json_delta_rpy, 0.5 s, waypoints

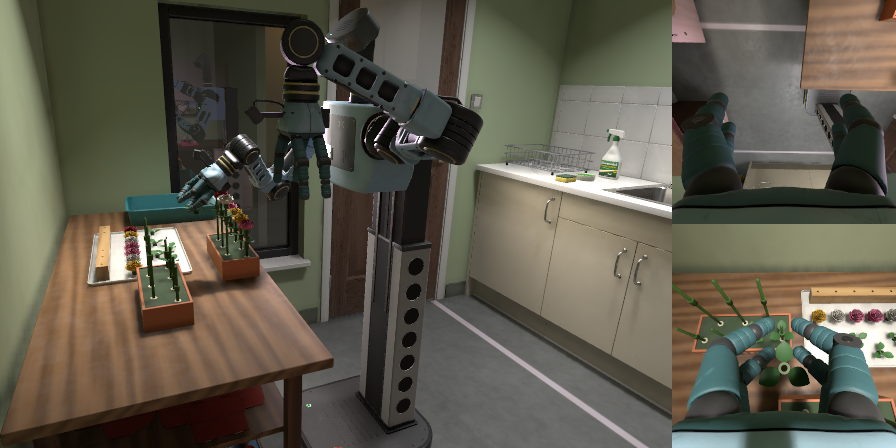R 516 -140 250, 76 -2 -64, -2 -100 0, 16, tips 19 -17 131, 19 15 130, -19 18 131, -19 -18 131. L 406 451 417, 0 0 -100, 0 -100 0, 112, tips 19 66 131, 19 -66 131, -19 -66 131, -19 66 131. Base. Camera 687 1165 578, -42 -86 -29, -90 43 3

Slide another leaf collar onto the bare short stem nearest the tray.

{"right": {"position": {"x": 86.7, "y": 150.7, "z": -59.2}, "rotation": {"roll": 0.3, "pitch": -0.2, "yaw": 0.5}, "thumb": {"thumb_x": 0.0, "thumb_y": -0.3, "thumb_z": 0.0}, "index": {"index_x": 0.0, "index_y": -0.3, "index_z": -0.1}, "middle": {"middle_x": 0.0, "middle_y": -2.0, "middle_z": -0.4}, "ring": {"ring_x": 0.0, "ring_y": 2.0, "ring_z": -0.4}}, "left": {"position": {"x": 0.0, "y": 0.2, "z": -0.3}}}
